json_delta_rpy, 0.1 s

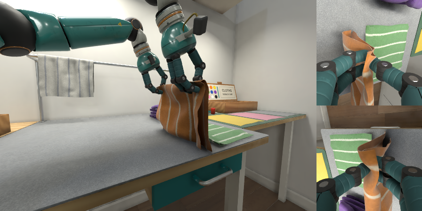R 483 -95 951, 21 -42 -88, -39 79 -47, 0, tips 0 -7 143, 12 6 145, -12 9 146. L 649 -10 951, 22 -42 -88, 39 -79 48, 0, tips 0 6 144, 12 -7 145, -12 -8 145. Base. Head 0 5. Camera 182 0 928, 100 0 -9, 0 -100 0

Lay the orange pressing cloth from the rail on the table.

{"right": {"position": {"x": -4.6, "y": 8.4, "z": -6.8}, "rotation": {"roll": -0.3, "pitch": -0.3, "yaw": -0.3}}, "left": {"position": {"x": -3.6, "y": 8.6, "z": -7.8}, "rotation": {"roll": -0.3, "pitch": 0.0, "yaw": 0.1}}}
